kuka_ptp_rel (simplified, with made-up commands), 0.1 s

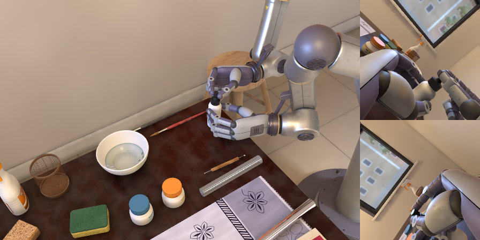R joints -15 66 102 157 69 -102, 587 173 167, 27 96 2, 96 -27 3, 0, tips 17 37 136, 23 61 138, 6 33 88, -11 27 74. L joints -3 60 131 4 -103 65, 586 183 112, 82 -57 -4, -57 -82 -9, 30, tips 16 -28 136, 25 -75 138, 6 -74 138, -14 -73 133. Camera 531 990 901, 14 -69 -71, -99 -12 -7

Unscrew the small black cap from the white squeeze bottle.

R: SET_middle({middle_x 0.0, middle_y -0.3, middle_z -1.1})
L: PTP_REL {A1 3.01, A2 -1.24, A3 0.63, A4 -6.93, A5 1.91, A6 -1.48}
L: GRIP(15.5)
